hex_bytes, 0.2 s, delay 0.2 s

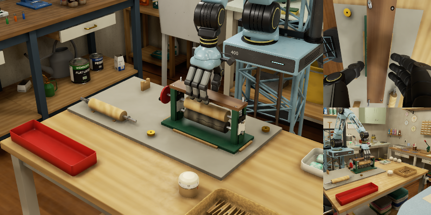R 143 758 1533, -1 100 -1, -65 -1 -76, 70, tips 0 -48 176, 30 45 178, 0 45 178, -30 45 178. Base. Camera 936, -1 47 88, 100 2 0

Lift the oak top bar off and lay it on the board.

8008008008008008009D08008548008007A58008007A68008007A27FF800800800
